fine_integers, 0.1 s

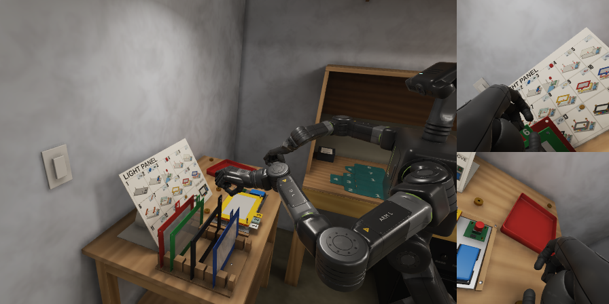R 524 -159 120, 1 0 -100, 97 -25 1, 18, tips 17 24 107, 17 70 107, 6 43 74, -10 41 66, -22 39 59. L 579 274 199, 57 5 -82, -82 -11 -57, 8, tips 17 -31 106, 18 -63 108, 7 -43 74, -10 -40 66, -21 -39 60. Base. Camera 217 967 656, 41 -83 -37, -88 -47 6
52440,-15916,12029,24810,19165,67,1776,1691,2385,10672,1691,6989,10737,647,4332,7373,-965,4062,6588,-2165,3937,5926,57948,27410,19939,-19842,17525,-5679,757,1713,-3061,10604,1784,-6319,10771,654,-4317,7370,-976,-3979,6636,-2143,-3879,5973,0,0,0

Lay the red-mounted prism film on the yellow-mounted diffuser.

52458,-15916,12051,24808,19163,69,1820,1706,2401,10672,1650,6988,10727,648,4382,7337,-969,4057,6527,-2145,3940,5935,61525,32449,20306,-21458,18930,-3628,746,1715,-3054,10605,1780,-6331,10777,652,-4319,7381,-980,-3970,6633,-2121,-3877,5974,9,-17,6
